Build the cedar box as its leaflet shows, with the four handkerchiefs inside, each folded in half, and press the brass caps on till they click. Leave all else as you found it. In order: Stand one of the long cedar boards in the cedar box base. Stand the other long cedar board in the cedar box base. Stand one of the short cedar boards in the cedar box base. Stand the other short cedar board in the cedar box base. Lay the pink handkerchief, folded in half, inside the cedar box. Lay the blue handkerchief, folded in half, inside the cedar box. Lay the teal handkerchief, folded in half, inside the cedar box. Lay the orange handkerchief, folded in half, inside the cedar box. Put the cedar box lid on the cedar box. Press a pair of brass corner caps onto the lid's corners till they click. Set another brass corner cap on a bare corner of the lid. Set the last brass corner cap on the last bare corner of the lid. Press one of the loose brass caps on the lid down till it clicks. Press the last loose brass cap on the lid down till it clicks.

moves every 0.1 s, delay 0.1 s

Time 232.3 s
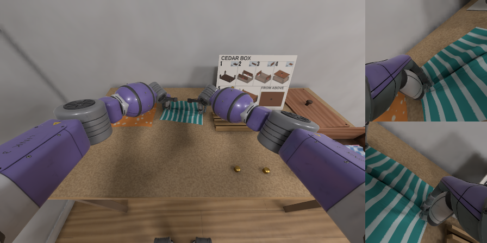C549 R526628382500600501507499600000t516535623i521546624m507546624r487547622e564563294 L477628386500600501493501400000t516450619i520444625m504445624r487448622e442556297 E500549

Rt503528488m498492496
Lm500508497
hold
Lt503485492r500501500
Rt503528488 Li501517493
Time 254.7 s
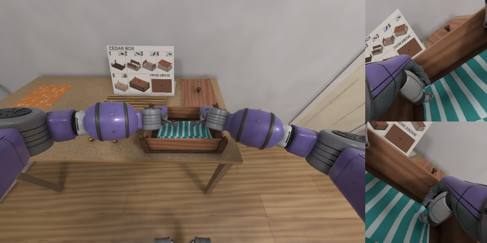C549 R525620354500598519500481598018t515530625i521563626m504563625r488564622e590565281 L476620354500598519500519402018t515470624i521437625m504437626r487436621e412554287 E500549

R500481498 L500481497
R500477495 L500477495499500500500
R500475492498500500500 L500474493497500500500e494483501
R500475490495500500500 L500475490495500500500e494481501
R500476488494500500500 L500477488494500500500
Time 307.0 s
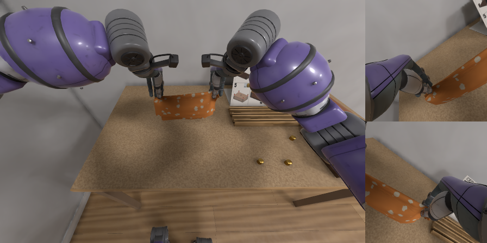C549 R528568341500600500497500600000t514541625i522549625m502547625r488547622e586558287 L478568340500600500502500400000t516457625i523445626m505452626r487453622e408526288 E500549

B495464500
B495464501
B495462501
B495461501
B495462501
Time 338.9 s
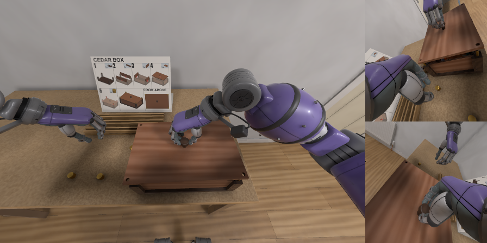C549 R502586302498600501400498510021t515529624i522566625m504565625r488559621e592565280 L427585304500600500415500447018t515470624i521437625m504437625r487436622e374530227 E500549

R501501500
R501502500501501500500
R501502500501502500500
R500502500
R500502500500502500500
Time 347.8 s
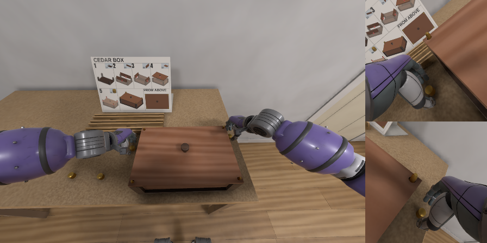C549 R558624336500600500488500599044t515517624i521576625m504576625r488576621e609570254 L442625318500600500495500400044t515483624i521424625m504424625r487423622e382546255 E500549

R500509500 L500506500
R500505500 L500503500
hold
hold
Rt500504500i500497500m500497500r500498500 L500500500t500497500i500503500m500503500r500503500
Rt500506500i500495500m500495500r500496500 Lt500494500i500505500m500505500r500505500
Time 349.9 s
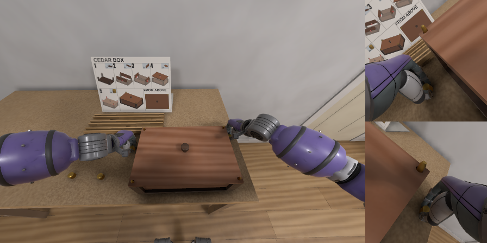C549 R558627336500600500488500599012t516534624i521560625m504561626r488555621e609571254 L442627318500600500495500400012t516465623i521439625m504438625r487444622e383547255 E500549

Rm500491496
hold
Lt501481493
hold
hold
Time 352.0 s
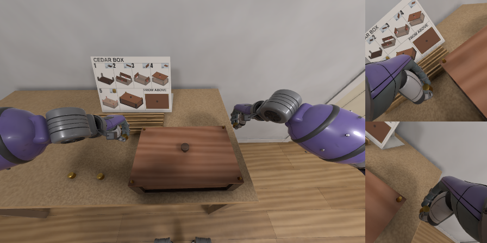C549 R558602336500600500488500599012t515533624i521560625m503561626r488555621e613561257 L442601318500600500495500400012t515466624i520439625m504439625r487445622e379536250 E500549

R498480500 L503480501
R496481499 L507481503
R492484497 L513486506
R487488495 L517492507
R484493494 L519497508
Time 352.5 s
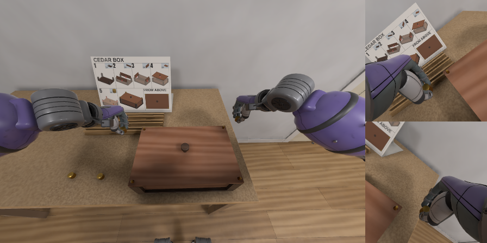C549 R556592335500600500488500599012t515533624i521560625m503561626r488555621e612559260 L445591320500600500494500400012t515466624i520439625m504439625r487445622e381535255 E500549

R481496492 L521499508e512499524
R481499492 L521500508
R481500493 L520500509
R483501494 L517501508
R485502494t501518494 L516501506
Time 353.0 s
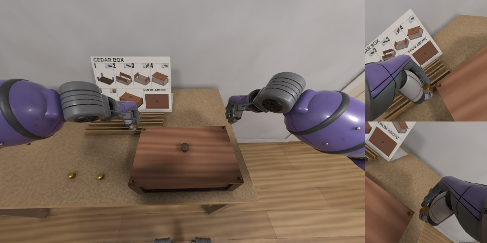C549 R546591331500600500488500599012t515533624i521560625m503561626r488555621e608563264 L456591324500600500495500400012t515466624i520439625m504439625r487445622e387535267 E500549

R490505496 L511504504
R495507498 L506507502
R498507499e501500499 L502507501
R499505499 L500506500
R500503500
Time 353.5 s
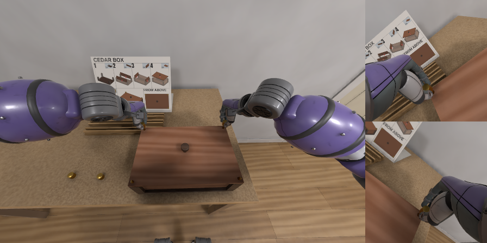C549 R542594329500600500488500599012t515533624i521560625m503561625r488555621e607564265 L460594326500600500495500400012t515466624i520439625m504439625r487445622e389537270 E500549

hold
R500500500
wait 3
R500500500 L500501501
R500501500 Lt501482494m501510496
R500502500 L500502501
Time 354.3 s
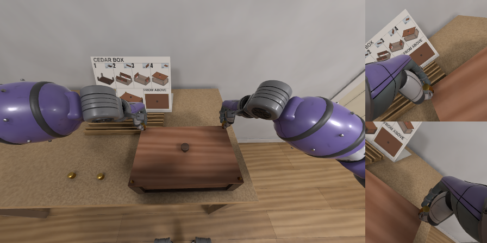C549 R542595329500600500488500599012t515533624i521560625m503561625r488555621e607564265 L460595326500600500495500400012t515467624i520440625m504439625r487445622e390538270 E500549

R500503501 L500502502
R500503500 L500503501
R500503500 L500503500
R500503500 L500503500
R500503500 L500503500
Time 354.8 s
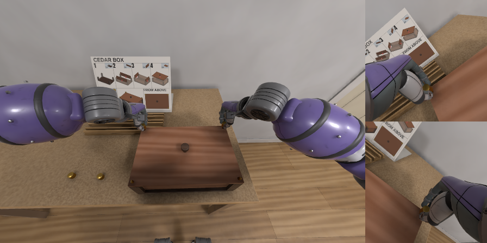C549 R542596330500600500488500599012t515533624i521560625m503561625r488555621e607565264 L460596326500600500495500400012t514467624i520440625m504439625r487445622e390538270 E500549

R500503500 L500503500
R500503500 L500503500
R500503500 L500503500
hold
R500501501
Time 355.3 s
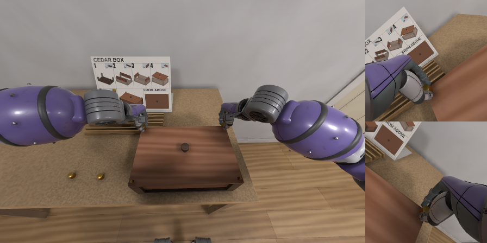C549 R542597329500600500487500599012t515533624i521560625m503561625r488555621e607565264 L460597326500600500495500400012t514467624i520440625m504439625r487445622e390539270 E500549

hold
hold
Rt501523491i499485494m501490496 L500501501
R500501500t501520493i499487495m501491496 L500502501
R500502500t501523491i500486494
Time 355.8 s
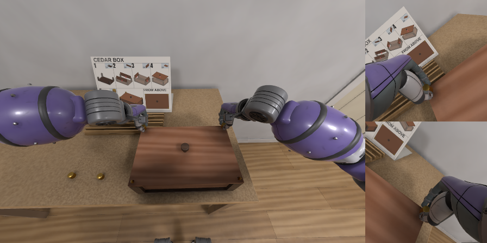C549 R542598329500600500488500599012t515533624i520559625m503560625r488555621e607565264 L460598326500600500494500400012t514468624i520440625m504440625r487445622e390539270 E500549

R500503500t500518493i500488495m501492496 L500502500
R500503500 L500503500t502478492
R500503501i499489496 L500503501t502477491i500513495
R500503500t502519494 L499503501t503475491i500514495
R500503500t503521493 L499504501t503472489i499516494m501510496
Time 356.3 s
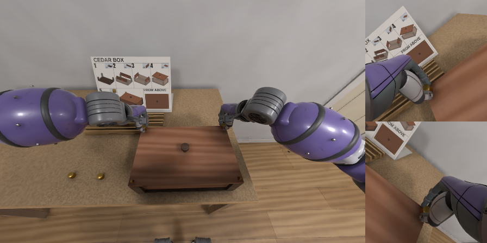C549 R542599330500600500488500599012t514532624i521558625m504560625r488555621e607566264 L460599327500600500494500400012t515467624i522441625m504440625r487445622e390540270 E500549

R500504500t503524491i499488495m501491496 L500505501t503471488m501511495
R500505500t503527489i499486494m501490496 L500506501
R500506500t503528489i499485494
R500507500 L499507501
Rt504528489 L499508501
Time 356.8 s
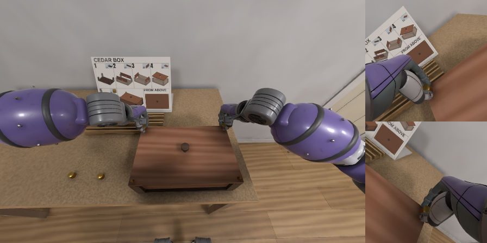C549 R542599330500600501488499599012t515532624i521558624m504560625r488555621e607566264 L460599327500600501494501400012t515468624i521441625m504440625r487445622e390540271 E500549

R500507501
hold
R501507500
Lm500509496
hold
hold
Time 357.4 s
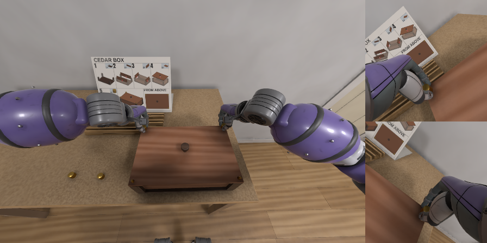C549 R542599330500600501487499599011t516533624i521558624m504560625r488555621e607566264 L460599327501600501494501400011t515468624i521441625m504440624r487445622e390540271 E500549

L499508501
R500505500
L499509501
R500504501
R500503501
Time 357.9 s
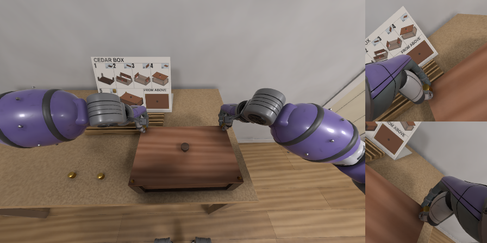C549 R542599330500600501488499599011t516533624i521558624m504560625r488555621e607566264 L460599327501600501494501400011t515468624i521442625m503441624r487445622e390540271 E500549

R500502500 L499509501
R500501500
R500500501 L499510500t504469487m501508498
R500500501
R500499501t501524491i500487495m500490496 L499510500
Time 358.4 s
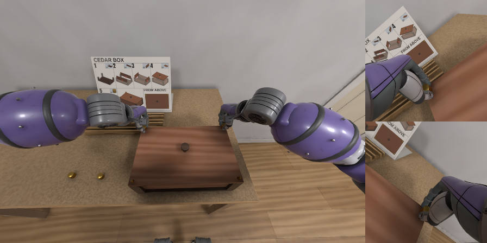C549 R542599330500600500488500599011t516533624i521558625m504560625r488555621e606566264 L460599327500600501494501400011t515468624i521442625m503441624r487445622e390540271 E500549

Rt500518493i500490496m500492496
R500499501t500518494 L499511501
R500499501
hold
Rt500520493i499489496m501491496
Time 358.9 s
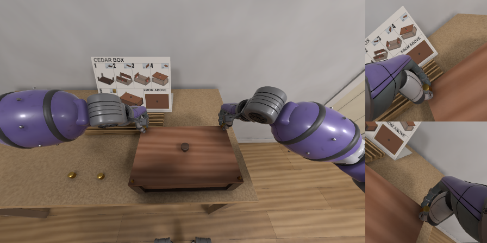C549 R542598330500600500488500599012t516533624i522558625m504561625r488555621e607566264 L460599327501600501494501400011t515468624i521442624m503441624r487445622e390540271 E500549

Rt501523491i499487495m501490496
Rt502527488i498485494m501489495
R500501501 L499510500
R500502501t501523491i499487495 L499509500
R500503501t501520493i500487496m500490496 L499508501
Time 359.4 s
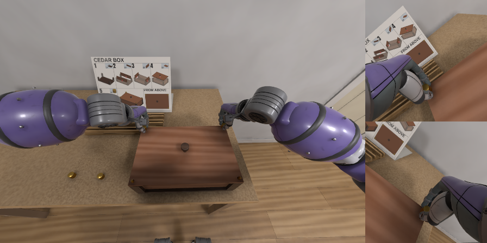C549 R542598330500600500487500599011t516534624i520559625m504561625r488555621e607566264 L460599327500600501494501400011t515468624i521442625m503441625r487445622e390540271 E500549

R500504501t500517494i500489496m500491496 L499507501
R500504501 L499506501
R500505501t501520493 L499505501
R500506501t501523491i499488495m501490496 L499504501
R501506501t502526489i499487494 L499503501
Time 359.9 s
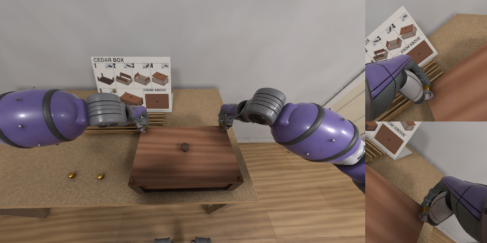C549 R542599330500600500487500599011t516533624i521558625m504560625r488555621e607566264 L460599327500600501494501400011t515468624i521442625m503440625r487445622e390540271 E500549

R501507501t502528488i499486494 L499502501
R501509501m500490496 L499501501
R501510500 L499500501e501497501
R501510500 L500499501e502496502
R501510501
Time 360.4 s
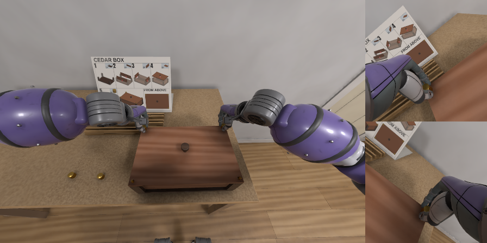C549 R542600330500600501487499599011t516533624i521558624m504560624r488555621e607566263 L460599327500600500495500400011t516467624i521441625m503440626r487445622e390539271 E500549

R501511501499501500500t503528488m501491497 L500499502t502471487i499517493m501510495
hold
hold
hold
R501510501
R501509501
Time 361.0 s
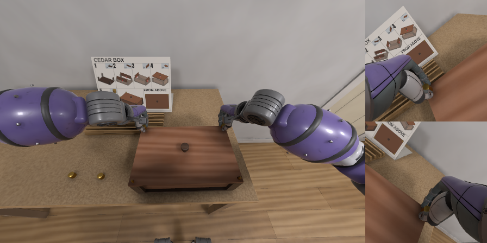C549 R542600330500600500488500599011t516533624i521557624m504560625r488555621e607567264 L460598327500600500494500400011t515466624i520440625m503440625r487445622e390539271 E500549

R501508501 L500500501
R501506501 L500499501
R501505501 L500499502
R501503501 L500499502
R501502501 L500498502
R501501501
R501500501500500500500
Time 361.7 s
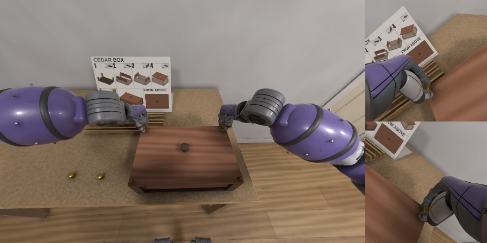C549 R542599330500600500488500599011t517533624i521558624m504560625r488555621e606566263 L460598326500600500494500400011t515466624i520440625m503440625r487445622e390539270 E500549

R501500501
L500499501t501472488
hold
R501500501
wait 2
L500499501
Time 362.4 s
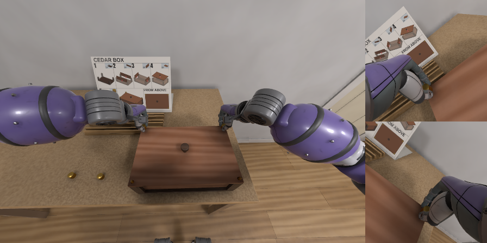C549 R542599329500600500488500599011t517533624i521558624m504560625r488555621e607566263 L460598326500600500495500400011t515467624i520440625m503440625r487445622e390539270 E500549

L500498501
L500496501
R501499501 L499496501
L500496501
L500496501
L501497500m501512495
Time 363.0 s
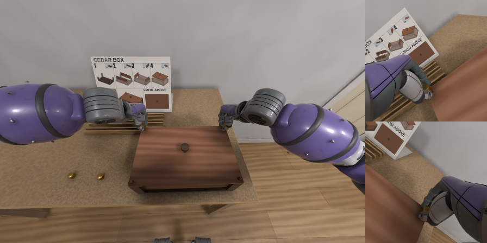C549 R542599329500600500488500599011t517533624i521558624m504560625r488555621e607566263 L460596327500600500495500400011t514466624i520440625m503439625r487445622e390538270 E500549

L500499499
hold
L500500500
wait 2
R501498501
hold
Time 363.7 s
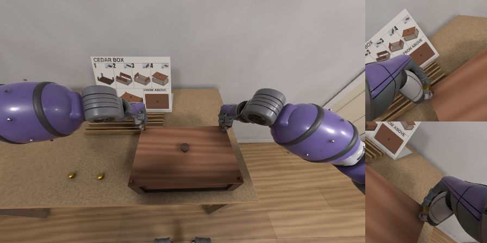C549 R542599329500600500488500599011t517533624i521558624m504560625r488555621e607566263 L460595327500600500495500400011t514466624i520440625m503439625r487445622e390538270 E500549

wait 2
L501502500
R501499501 L501503500
R501500501 L500504499
L500504499
R501501501 L500504500
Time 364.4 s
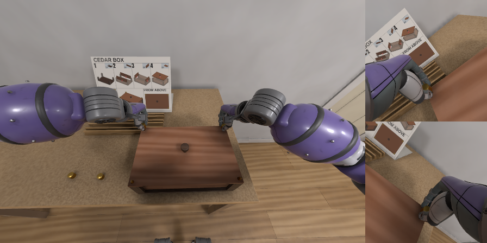C549 R542599329500600500488500599011t517533624i521558624m504560625r488555621e607566263 L460596326500600500495500400011t514466624i520440625m503439625r487445622e390538270 E500549

L501504501
hold
hold
L500501501
hold
